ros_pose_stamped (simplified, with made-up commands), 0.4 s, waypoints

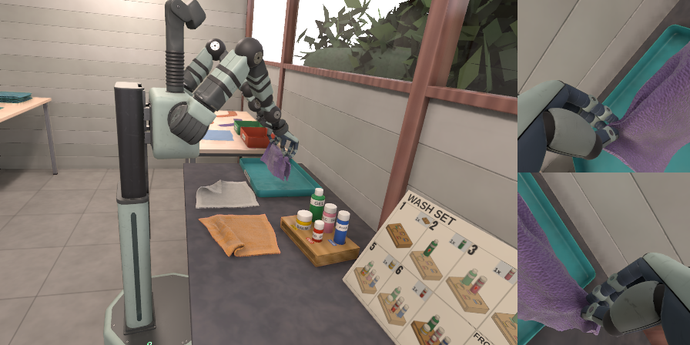R 507 -59 187, 0 -1 -100, 100 6 -1, 1, tips 14 27 104, 18 41 105, 3 41 106, -11 39 102. L 515 123 189, -1 0 -100, -99 11 1, 1, tips 12 -37 102, 18 -51 106, 3 -51 105, -11 -43 102. Base. Camera -89 -1226 578, 35 87 -34, 93 -35 8
right_pose: {position: {x: 0.5069, y: -0.0587, z: 0.1865}, orientation: {x: 0.687, y: 0.727, z: -0.005, w: 0.002}}
right_gripper: {position: 0.0012}
right_thumb: {thumb_x: 0.0142, thumb_y: 0.0274, thumb_z: 0.1043}
right_index: {index_x: 0.0181, index_y: 0.0414, index_z: 0.1053}
right_middle: {middle_x: 0.0028, middle_y: 0.0410, middle_z: 0.1061}
right_ring: {ring_x: -0.0106, ring_y: 0.0385, ring_z: 0.1025}
left_pose: {position: {x: 0.5147, y: 0.1231, z: 0.1890}, orientation: {x: 0.666, y: -0.746, z: -0.006, w: 0.003}}
left_gripper: {position: 0.0009}
left_thumb: {thumb_x: 0.0117, thumb_y: -0.0371, thumb_z: 0.1020}
left_index: {index_x: 0.0182, index_y: -0.0505, index_z: 0.1063}
left_middle: {middle_x: 0.0030, middle_y: -0.0507, middle_z: 0.1049}
left_ring: {ring_x: -0.0110, ring_y: -0.0430, ring_z: 0.1024}
base: {forward: 0.0000, left: 0.0000, turn_left: 0.000}

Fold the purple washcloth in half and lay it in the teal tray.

right_pose: {position: {x: 0.5061, y: -0.0601, z: 0.1869}, orientation: {x: 0.687, y: 0.727, z: -0.004, w: 0.001}}
right_gripper: {position: 0.0000}
right_thumb: {thumb_x: 0.0193, thumb_y: 0.0690, thumb_z: 0.0791}
right_index: {index_x: 0.0139, index_y: 0.0154, index_z: 0.0893}
right_middle: {middle_x: 0.0047, middle_y: 0.0270, middle_z: 0.0976}
right_ring: {ring_x: -0.0105, ring_y: 0.0384, ring_z: 0.1025}
left_pose: {position: {x: 0.5138, y: 0.1217, z: 0.1898}, orientation: {x: 0.666, y: -0.746, z: -0.006, w: 0.002}}
left_gripper: {position: 0.0000}
left_thumb: {thumb_x: 0.0188, thumb_y: -0.0689, thumb_z: 0.0808}
left_index: {index_x: 0.0163, index_y: -0.0227, index_z: 0.0920}
left_middle: {middle_x: 0.0040, middle_y: -0.0381, middle_z: 0.0988}
left_ring: {ring_x: -0.0110, ring_y: -0.0428, ring_z: 0.1023}
base: {forward: 0.0061, left: 0.0092, turn_left: 0.004}
